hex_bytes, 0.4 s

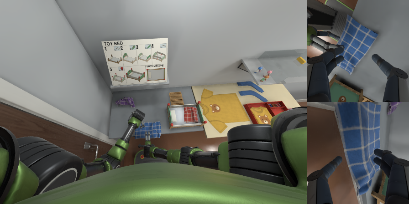R -54 1066 204, -8 58 81, 0 -82 58, 76, tips 0 -47 146, 12 46 147, -12 46 147. L -117 949 299, 9 98 -17, -46 19 87, 68, tips 0 43 145, 12 -42 147, -12 -42 147. Base. Camera 1064, 0 88 47, 100 0 0

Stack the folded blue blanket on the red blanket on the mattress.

80A85E8948008008006408008008008008008008008008006D480C9567EB893B01756800800800800800800800800800800800800
